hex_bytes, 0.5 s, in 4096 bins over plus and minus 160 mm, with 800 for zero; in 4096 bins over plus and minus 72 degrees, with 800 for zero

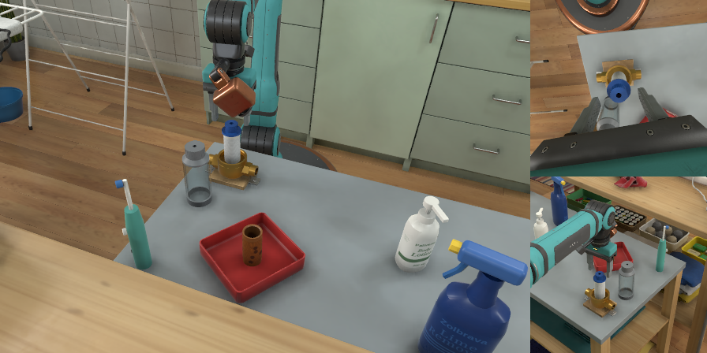R -67 535 880, 0 100 0, 98 0 -22, 67. Camera 713, 2 63 78, 100 -2 0

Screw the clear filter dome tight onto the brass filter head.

5285DC7497FB7FD2B4652
